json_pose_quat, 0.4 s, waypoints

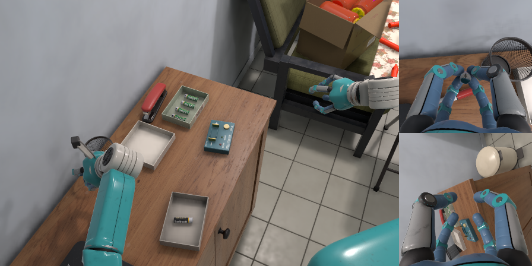R 576 -93 133, 74 22 -64, -64 55 -54, 38, tips 0 -26 123, 26 0 124, 0 26 123, -25 0 124. L 560 582 111, 53 47 -71, 84 -22 49, 12, tips 0 12 121, 12 0 122, 0 -13 122, -13 0 122. Camera -47 456 926, 60 -18 -78, -33 -94 -4
{"right": {"position": [0.576, -0.093, 0.133], "rotation": [0.411, -0.463, 0.778, -0.104], "gripper": 0.038, "thumb": [0.000, -0.026, 0.123], "index": [0.026, 0.000, 0.124], "middle": [0.000, 0.026, 0.123], "ring": [-0.025, 0.000, 0.124]}, "left": {"position": [0.560, 0.582, 0.111], "rotation": [0.009, 0.680, 0.625, 0.383], "gripper": 0.012, "thumb": [0.000, 0.012, 0.121], "index": [0.012, 0.000, 0.122], "middle": [0.000, -0.013, 0.122], "ring": [-0.013, 0.000, 0.122]}}

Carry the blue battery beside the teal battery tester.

{"right": {"thumb": [0.000, -0.025, 0.123], "index": [0.025, 0.000, 0.123], "ring": [-0.025, 0.000, 0.123]}, "left": {"position": [0.576, 0.434, 0.106], "rotation": [0.014, 0.652, 0.592, 0.474], "gripper": 0.000, "thumb": [0.000, 0.008, 0.119], "index": [0.003, 0.000, 0.118], "middle": [0.000, -0.001, 0.117], "ring": [-0.002, 0.000, 0.117]}}
